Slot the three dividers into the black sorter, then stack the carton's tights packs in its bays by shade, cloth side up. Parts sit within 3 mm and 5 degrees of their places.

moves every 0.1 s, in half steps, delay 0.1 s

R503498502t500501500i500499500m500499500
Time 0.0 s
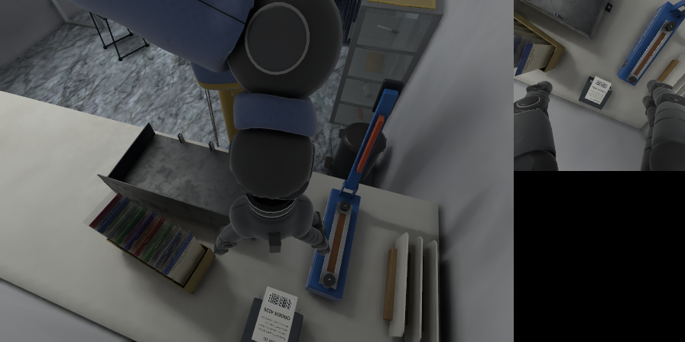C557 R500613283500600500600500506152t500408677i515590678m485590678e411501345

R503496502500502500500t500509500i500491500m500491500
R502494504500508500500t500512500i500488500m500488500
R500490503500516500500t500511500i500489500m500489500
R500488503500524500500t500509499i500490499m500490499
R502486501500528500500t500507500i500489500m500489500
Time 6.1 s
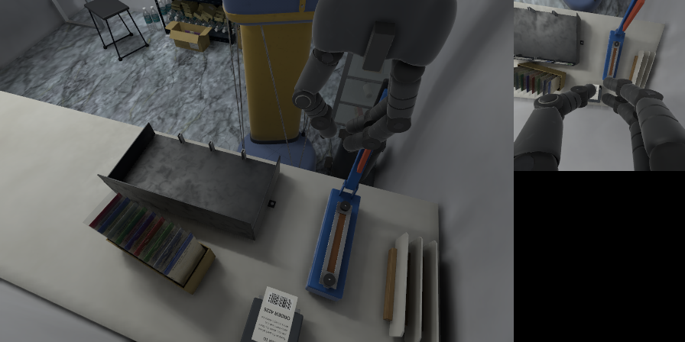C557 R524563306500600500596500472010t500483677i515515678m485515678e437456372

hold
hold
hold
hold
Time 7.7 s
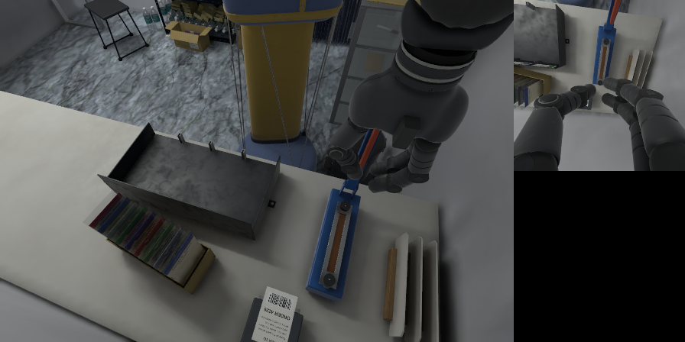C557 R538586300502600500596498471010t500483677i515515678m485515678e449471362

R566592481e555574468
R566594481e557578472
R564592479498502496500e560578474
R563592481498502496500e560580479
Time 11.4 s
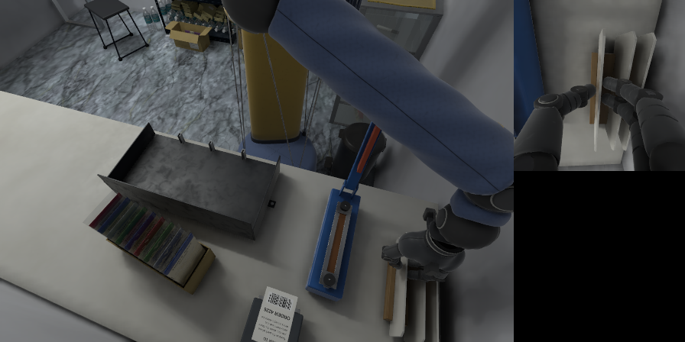C557 R581667284506600498594493466009t500483677i515515678m485515678e499539353

Rt500505500
R500498503t500505500i500496500m500496500
Rt500501500i500501500m500501500
Rt500507497i500495498m500495498
Rt500515492i500489495m500489495
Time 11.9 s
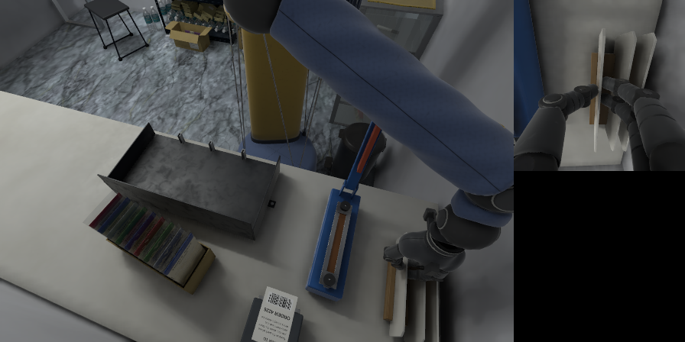C557 R581667284506600498594494466001t500488677i515512678m485512678e499539353

Rt500520489i500484493m500484493
hold
Ri500485493
hold
Rt500518491
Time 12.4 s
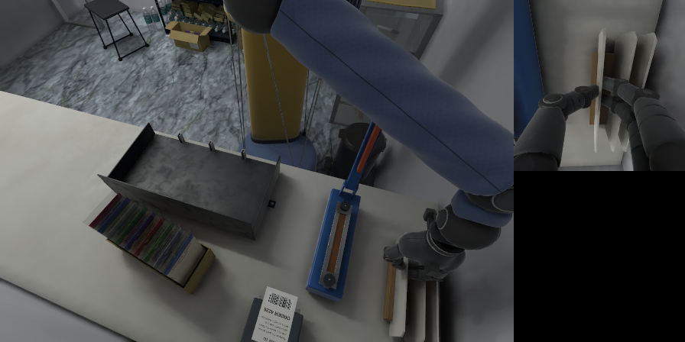C557 R581667284506600498594494466000t500490676i515510677m485510677e499540353

hold
hold
hold
R499496502
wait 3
R499490504
R499478504
R499458502
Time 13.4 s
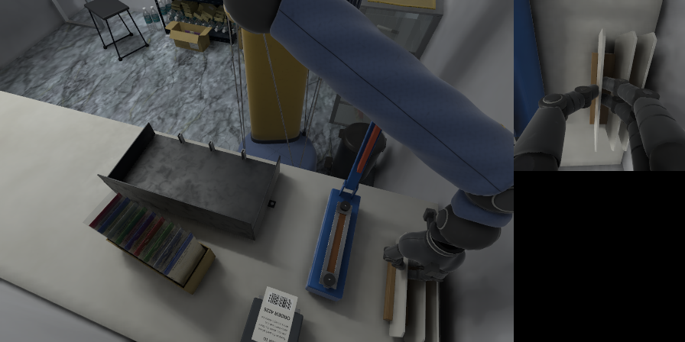C557 R581666284506600498594494466000t500490676i515510677m485510677e498538353

R498442503
R491430506
R479424509
R452430515498502499500
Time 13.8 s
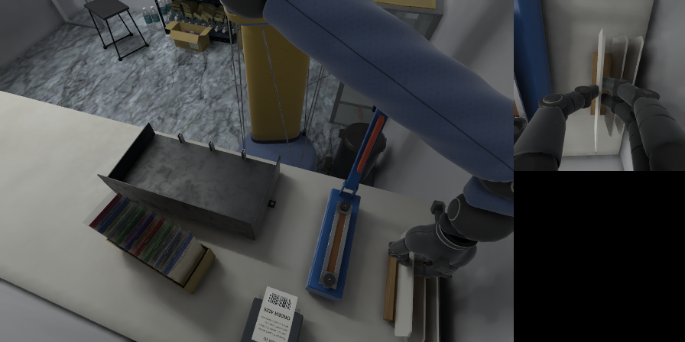C557 R581656285506600498594494466000t500490676i515510677m485510677e495532352

R431440524e410448482
R410448529498504499500e394450483
R403452532e388456488
R399454534498502499500e383466492
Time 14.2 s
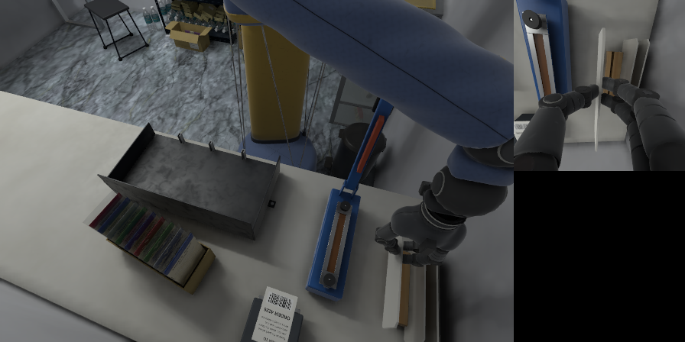C557 R568643289507600496593492465000t500490676i515510677m485510677e476520349

R399456534498502499500e385464499
R400458536
R402462540500502500500
R404466544
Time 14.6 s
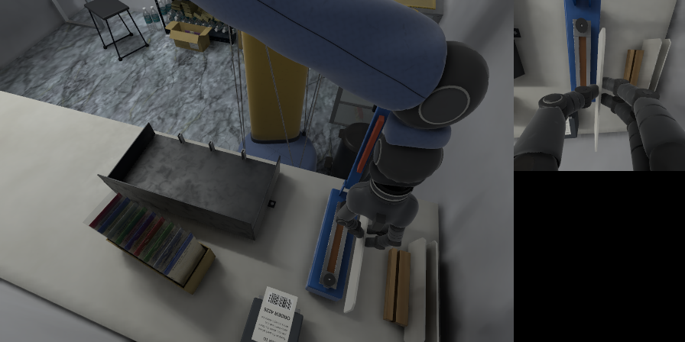C557 R544634297508599493593490464000t500490676i515510677m485510677e444509349

R403472549m500484493e397478517
R406478556e402480520
R408482559e405486523
R410488563e404488527
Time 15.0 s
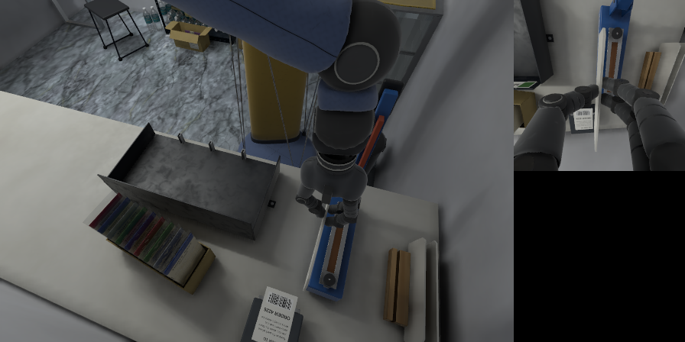C557 R524628307508599493592490463000t500489676i515510677m485510677e422505354

R411490566502498501500e407492530
R410494571e407492534
R410494571503498502500
R411492569
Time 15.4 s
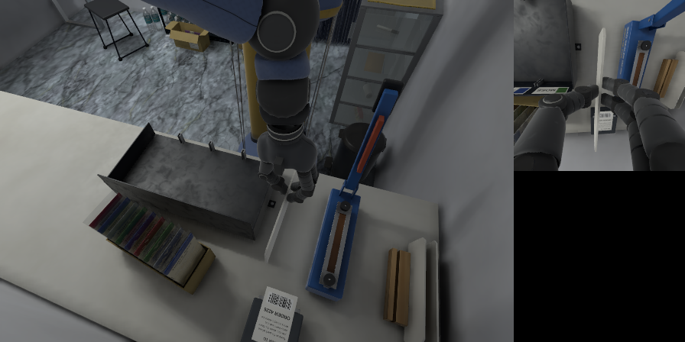C557 R505627321508599493593490464000t500489676i515510677m485510677e402502362

R412492567503498502500
R412494567e412498547
R413494570503498502500e414496551
R411494569e410500556
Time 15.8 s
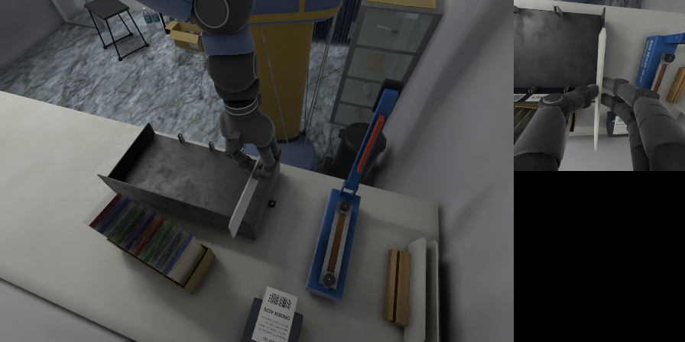C557 R489626334507600494593491465000t500489676i515510677m485510677e387502369

R409498568e410506561
R410500563502498501500e412510565
R408504562503498502500e411514569
R407506561e412518575
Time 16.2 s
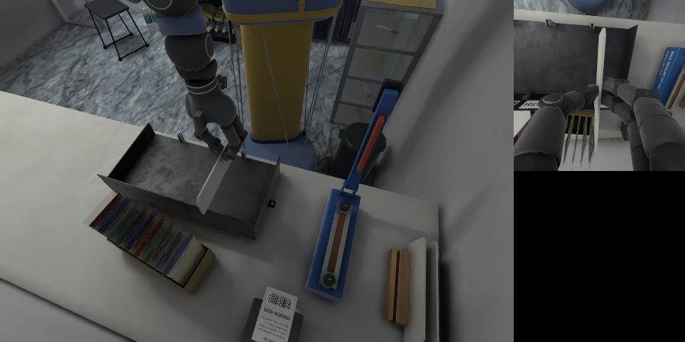C557 R467626349507600495594492466000t500489676i515510677m485510677e364502386

R407508561e412522582
R405510560e411528589
R405512557e415532594
R406514556503500502500e418532596
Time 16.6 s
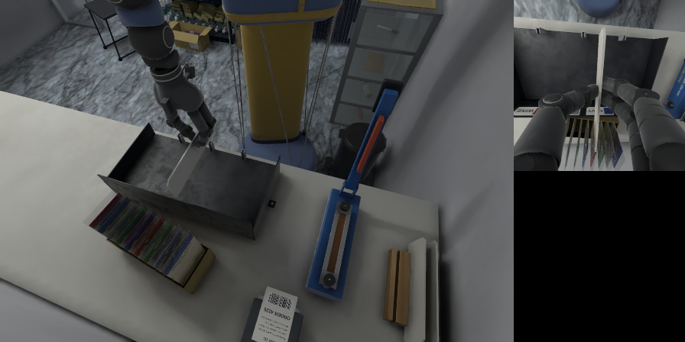C557 R450628360507600496594492466000t500489676i515510677m485510677e350506400

R406516556e421534603
R410516553e430536605
R414518551e438538603
R427520544500498503500
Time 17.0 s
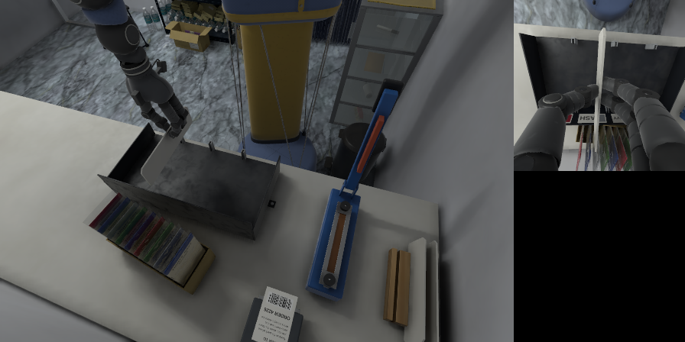C557 R430632372507600497594493466000t500489676i515510677m485510677e335512421

R444526534
R463534520
R479540509
R492538501
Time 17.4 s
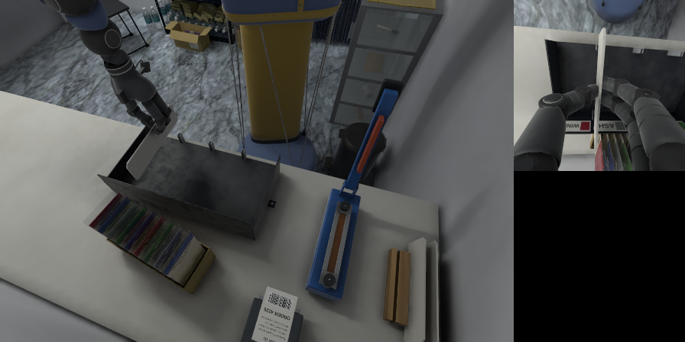C557 R417638379506600497594493467000t500489676i515510677m485510677e327520435

R498534499
R501522498e500522500
R503512502500500500500e495524506
R502504504
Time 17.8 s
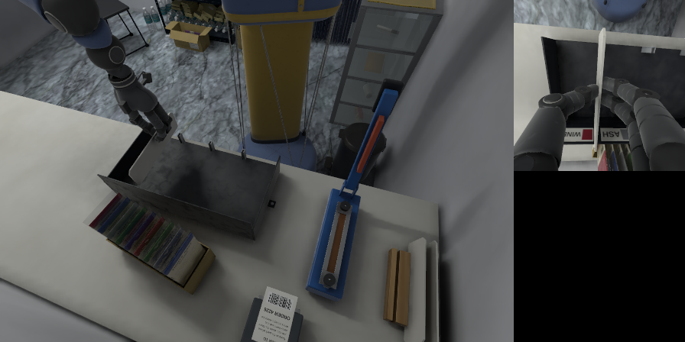C557 R415646379505600498594494467000t500489676i515510677m485510677e326524435

hold
hold
hold
hold
hold
